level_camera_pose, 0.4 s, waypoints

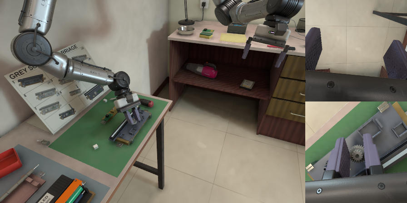R -103 561 632, 33 82 -47, -82 0 -57, 23. L 356 299 624, -24 94 -23, -84 -8 54, 94. Base. Camera 621, -2 60 80, 100 4 0
R474640408533582453418500443023 L589575406476594477416492554094 B500500500

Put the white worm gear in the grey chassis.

R474643408532582453418500443000
